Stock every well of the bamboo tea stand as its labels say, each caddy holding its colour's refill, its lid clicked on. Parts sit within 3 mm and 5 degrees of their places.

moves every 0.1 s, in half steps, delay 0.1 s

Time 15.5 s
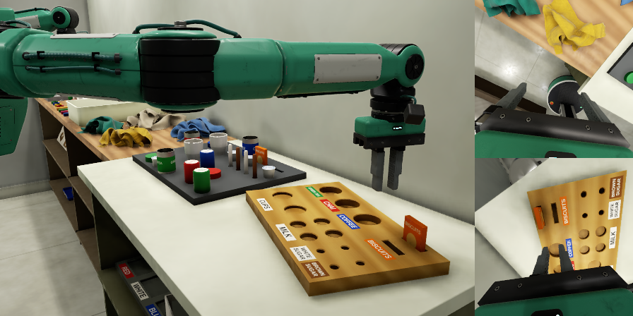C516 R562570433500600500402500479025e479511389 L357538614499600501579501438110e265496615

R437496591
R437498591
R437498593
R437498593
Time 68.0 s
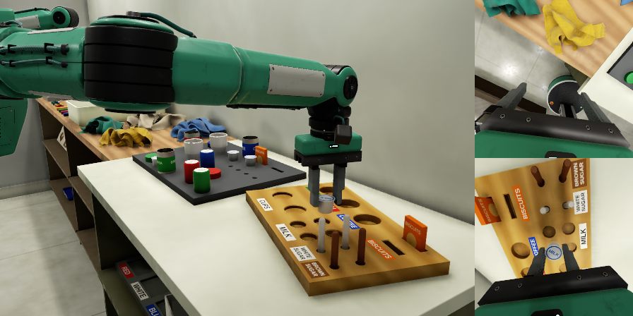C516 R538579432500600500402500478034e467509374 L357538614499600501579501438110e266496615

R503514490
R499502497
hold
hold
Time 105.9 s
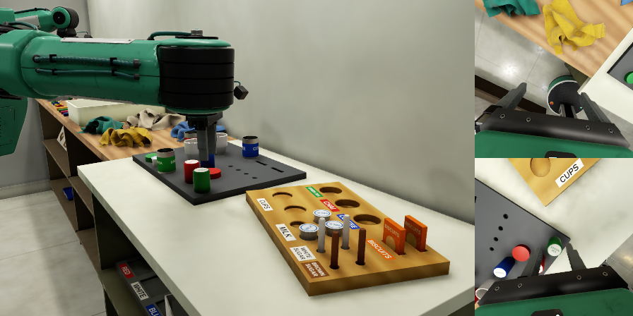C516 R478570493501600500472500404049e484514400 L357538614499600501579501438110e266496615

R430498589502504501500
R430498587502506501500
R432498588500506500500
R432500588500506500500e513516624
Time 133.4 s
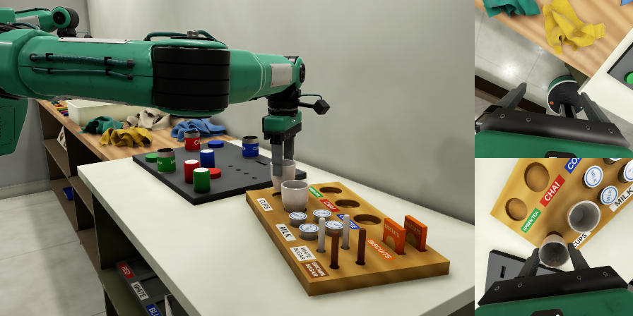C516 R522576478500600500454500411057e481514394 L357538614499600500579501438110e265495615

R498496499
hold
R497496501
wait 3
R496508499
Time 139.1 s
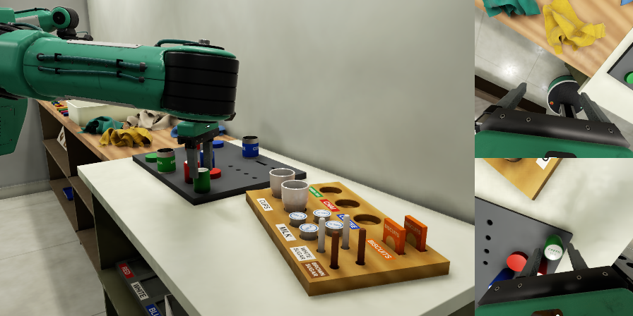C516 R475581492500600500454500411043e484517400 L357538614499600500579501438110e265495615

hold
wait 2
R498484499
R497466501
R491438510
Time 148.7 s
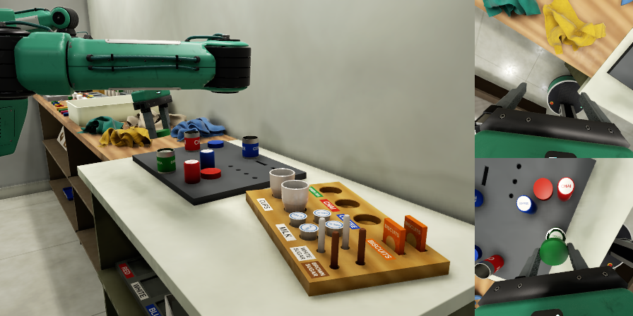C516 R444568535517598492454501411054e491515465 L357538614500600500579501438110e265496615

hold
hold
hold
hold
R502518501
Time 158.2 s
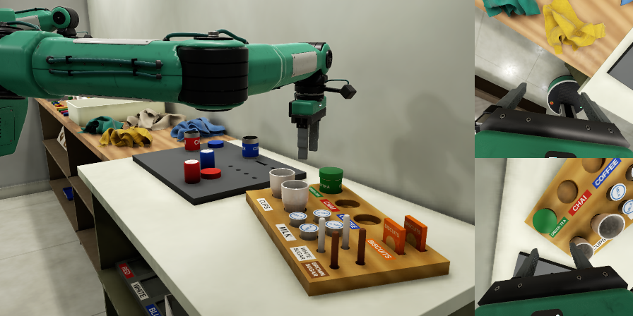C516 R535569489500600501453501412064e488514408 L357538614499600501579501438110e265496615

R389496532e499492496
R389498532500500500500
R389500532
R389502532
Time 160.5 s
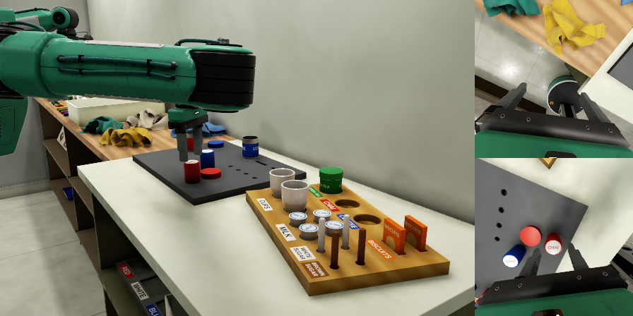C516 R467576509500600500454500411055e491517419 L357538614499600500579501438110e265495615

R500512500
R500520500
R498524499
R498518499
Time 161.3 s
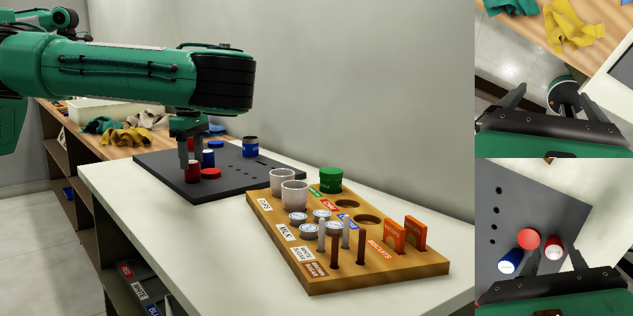C516 R467581510500600500454500411055e491519420 L357538614499600500579501438110e265495615

hold
hold
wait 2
R498486499
R497470501
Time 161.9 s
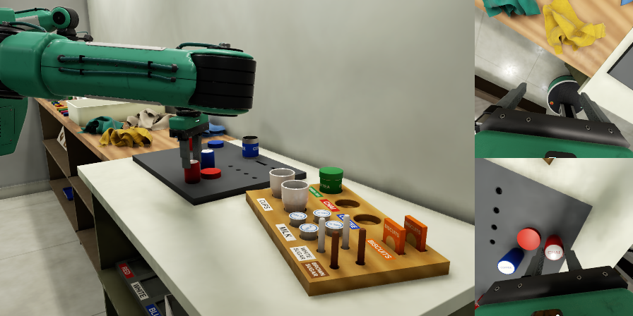C516 R467581509500600500454500411040e491519420 L357538614499600500579501438110e265495615

R496446511
R496426526
R494424551
R490432570
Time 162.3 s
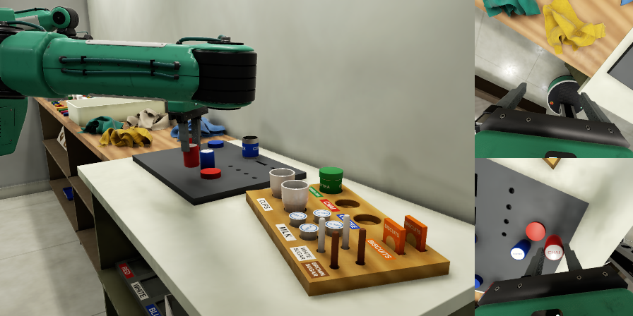C516 R467569514500600500454501411040e492516422 L357538614499600501579501438110e265495615

R489450587
R489464595e507488603
R489480599e502490608 Le502498501
R489488601e495492610
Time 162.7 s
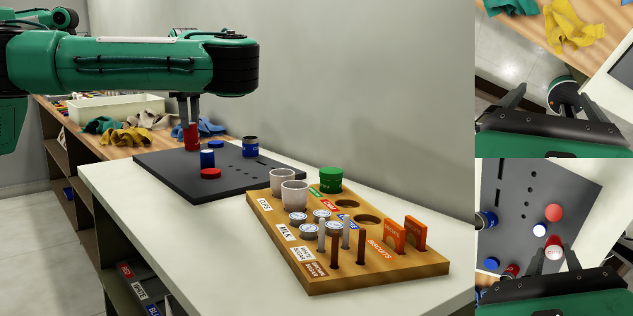C516 R465559533500600500454500411040e494513442 L357538614499600500579501438110e265495615

R489496601
R489494601
R489496601
R489500601
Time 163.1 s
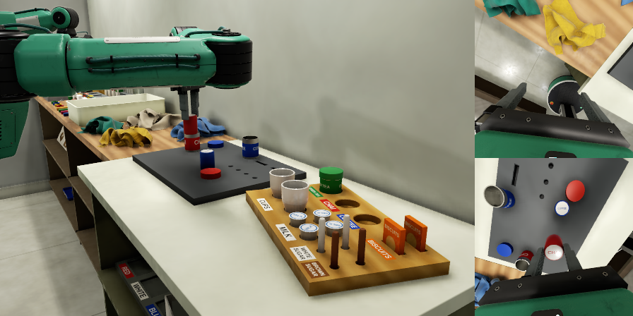C516 R463558555500600500454500411040e492512464 L357538614499600501579501438110e265496615

R489502601
R489502599
R491504596
R492506586
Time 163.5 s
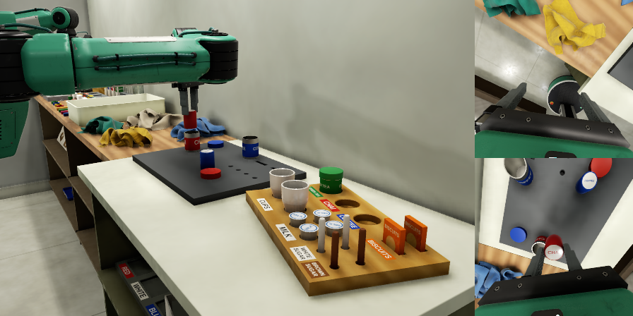C516 R460559577500600499454500411040e485512484 L357538614499600500579501438110e265496614

R496510560
R498512533
R500508513
hold
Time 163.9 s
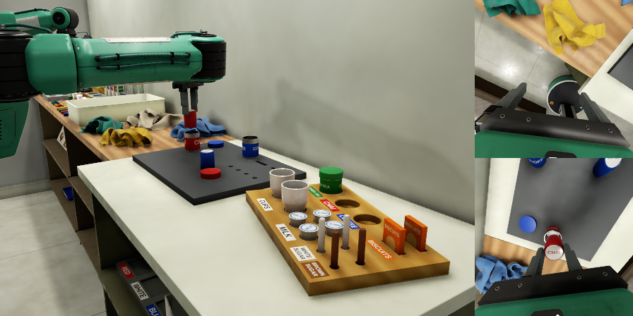C516 R459561588500600500454500411040e478512497 L357539614500600500579501438110e265496614

hold
hold
hold
R501498496
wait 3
R501510496
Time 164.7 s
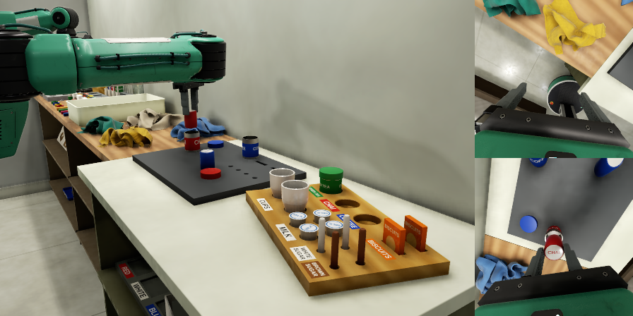C516 R459562589501600500454500411040e478513497 L357538614500600500579501438110e265496614

R501520496
R501524496
R501524496
R501532496
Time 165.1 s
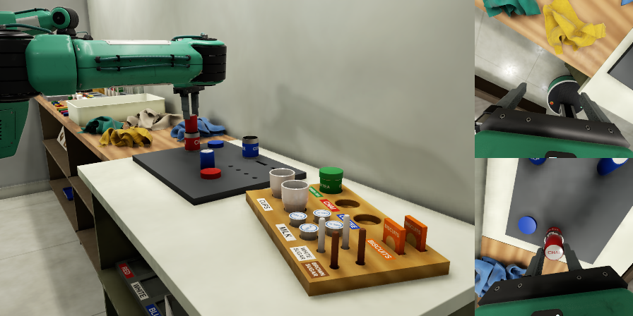C516 R460566588501600500454500411040e478514497 L357538614500600500579501438110e265496614

R501540498
R501544498
R499542497
R499528497
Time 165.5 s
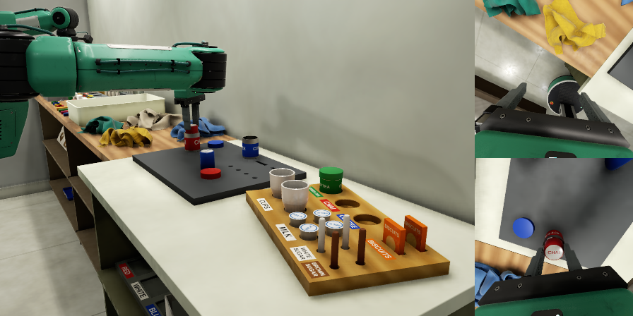C516 R460575588501600500454500411040e478519497 L357538614500600500579501438110e265496614

hold
R501502498
hold
hold
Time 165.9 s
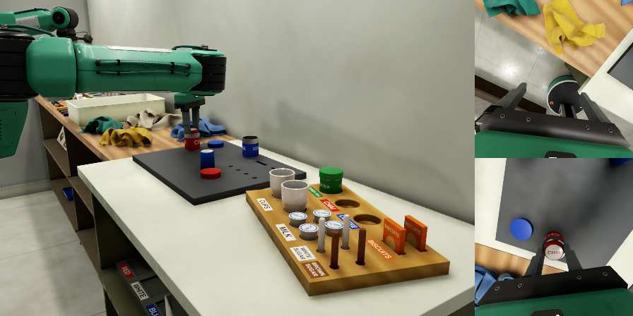C516 R460577588500600500454500411040e478520497 L356538614500600500579501438110e265496614

R501502498500500500509
hold
hold
hold
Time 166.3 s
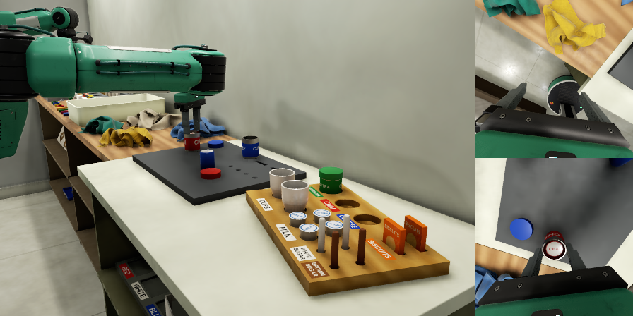C516 R460577589500600500454500411049e478520497 L357538614500600500579501438110e265496614

R499498496
R499486496
R503472490
R509462465502502501500
R516460436
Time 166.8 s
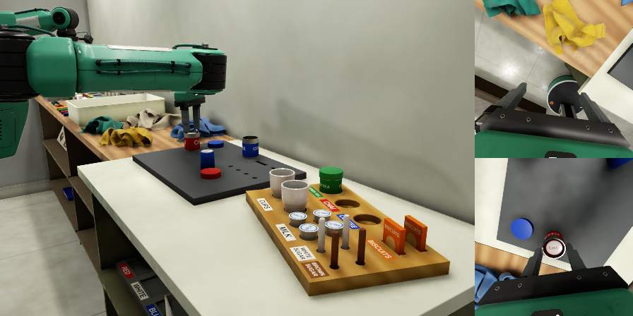C516 R460575588500600500454500411049e478519496 L357539614500600500579501438110e265496614

R525468409500502500500
R529480394500504500521
R529492388499504502500
R529496388499504502500
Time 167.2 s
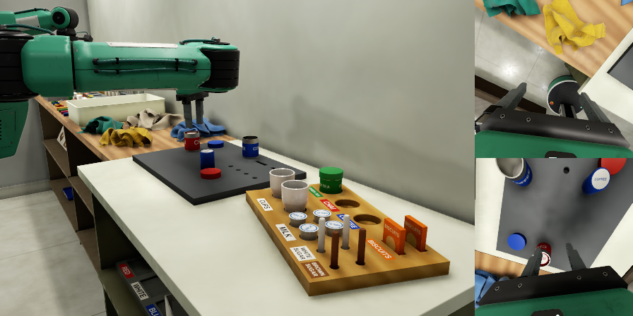C516 R464568571501600501452501412058e487517480 L357538614500600500579501438110e265496614

R529498388498504499500
R529500388498504499500
R527504387499504502500
R529510388499504502500
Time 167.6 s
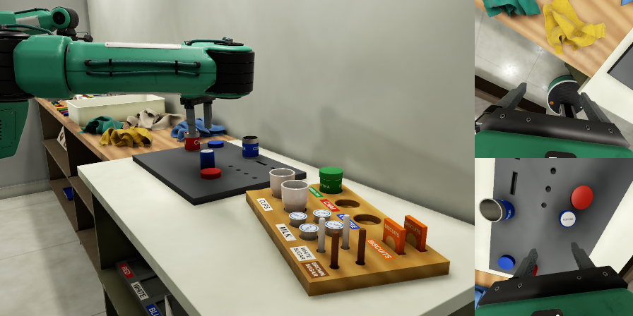C516 R471568548501600501450501414070e493517457 L357538614500600500579501438110e265496614

R528522391498504499500
R526536399498504499500
R519554428
R511566459500502500500e494512465
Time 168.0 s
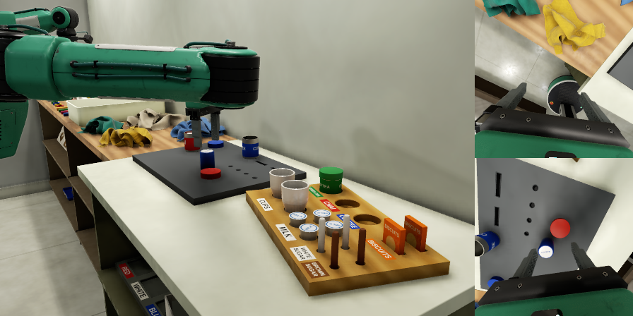C516 R477573525500600500447501415070e493518433 L357538614500600500579501438110e265496614

R503560484
R500542494
R499520497
R498504499
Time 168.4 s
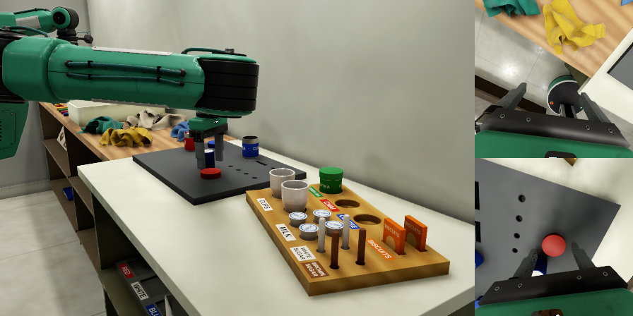C516 R478585520500600500446500416070e493521427 L357538614499600500579501438110e266496615

hold
R498498499
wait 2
R498498499
R497498501
hold
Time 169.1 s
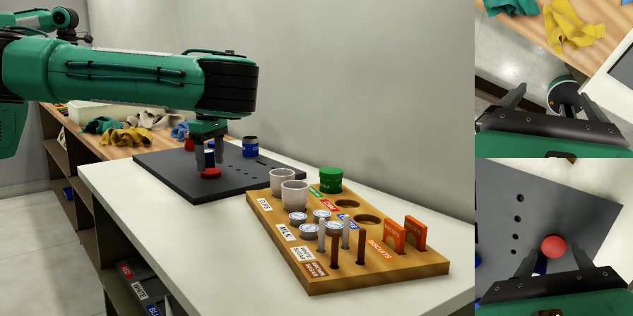C516 R478586520500600500446500416070e493521428 L357538614499600500579501438110e266496615

hold
hold
R498508499
R498520499
R498528499
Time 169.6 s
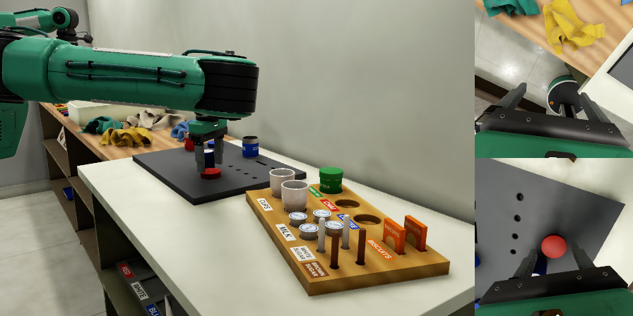C516 R478587520500600500446501416070e493522428 L357538614499600500579501438110e266496615

R498528499
R498518499
R499506497
hold
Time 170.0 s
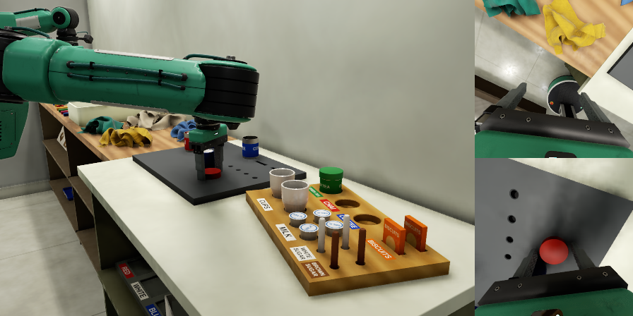C516 R478592520500600500446500416070e492524429 L357538614499600500579501438110e266496615

R499498497500500500460
R500498500500500500460
R500498500500500500460
R499498497500500500460
R499498497500500500490
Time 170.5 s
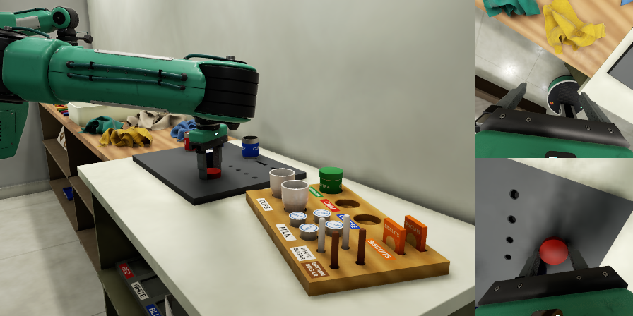C516 R478592520500600500446500416054e492524429 L357538614499600500579501438110e266496615

R499498497500500500490
R498498499500500500490
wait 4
R499486497
R499468497
R498440499
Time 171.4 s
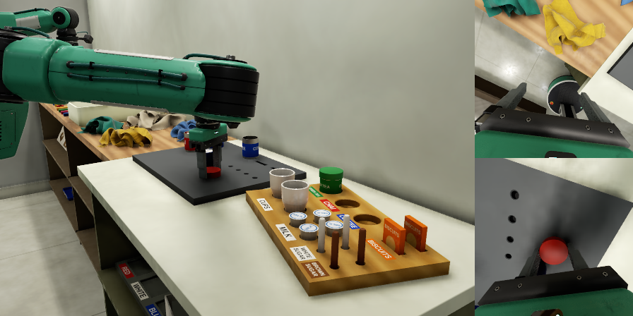C516 R478590520500600500446500416054e492523429 L357538614499600500579501438110e266496614

R497420501
R495414517498500499500
R487422536499500497500
R480440563497500495500e508476580
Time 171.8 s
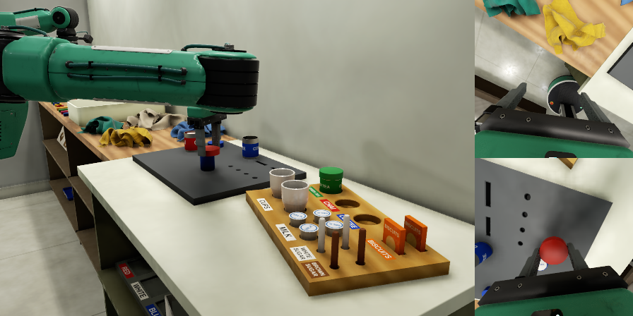C516 R477574522500600500446500416054e493519429 L357538614499600501579501438110e266496615

R475458584495500494500
R472474596495500494500
R469486597496500492500
R469492597496500492500
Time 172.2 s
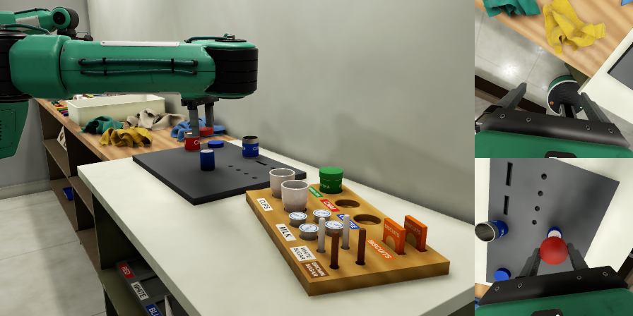C516 R472567541504600497446499416054e494515449 L357539614499600500579501438110e266496615

R469496597496500492500
R471498598496500492500
R470498600499500491500
R470498600499500491500
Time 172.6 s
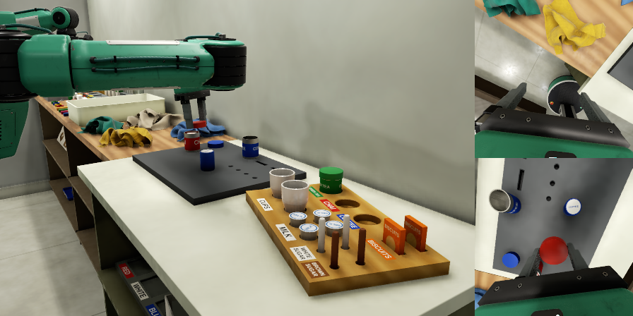C516 R466566562510599493446499416054e489515474 L357538614499600500579501438110e265496615

R470500595496500492500
R473504590496500492500
R476508583498500493500
R483510560
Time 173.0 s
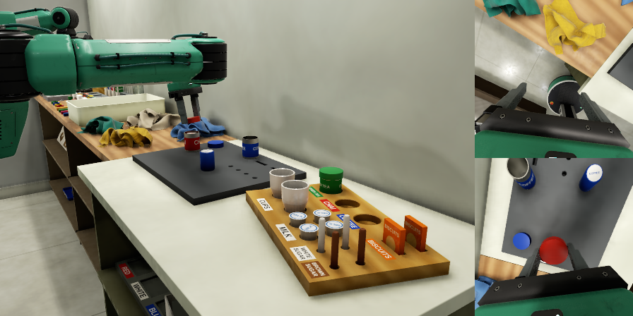C516 R460567582515598489446499416054e479514496 L357538614500600500579501438110e265496614

R490512532501498498500
R496508511
hold
hold
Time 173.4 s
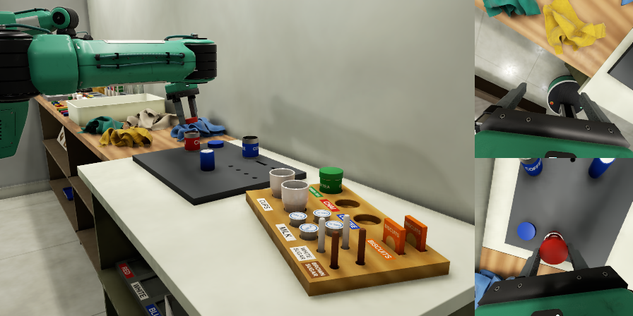C516 R458569589517598489446500416054e473514505 L357538614500600500579501438110e265496614

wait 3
R501498496
R502498494
hold
R501498496
